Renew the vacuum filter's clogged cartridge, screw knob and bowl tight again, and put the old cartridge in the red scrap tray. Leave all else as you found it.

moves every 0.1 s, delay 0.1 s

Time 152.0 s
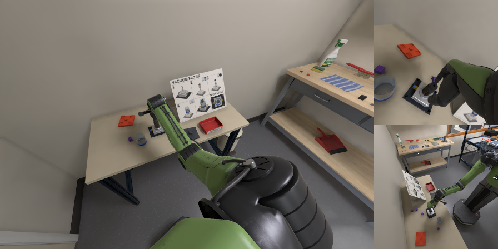C548 R450642390500600500458500591026t515519625i515575625m506544574r490540566e504616313 E462548

R497501512500501500500
R498501508
hold
hold
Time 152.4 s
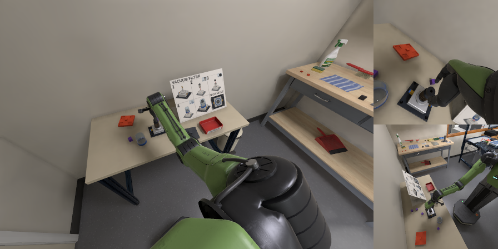C548 R449643394500600500459500591026t515518625i515575625m506544574r490540566e502614315 E462548

R501500500
hold
R500503500
R500509500
R500514500
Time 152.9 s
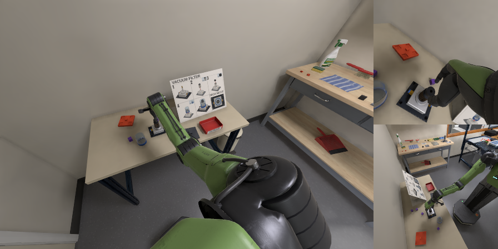C548 R449645394500600500459500591026t515518625i515575625m506544574r490540566e502614315 E462548

R500513500
R500508500
hold
R500501499
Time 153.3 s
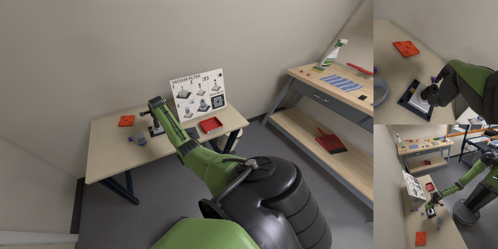C548 R449649394500600500459500591026t515518625i515575625m506544574r490540566e503615314 E462548

hold
hold
Rt500506500i500495500
hold
Rt500506500i500495500
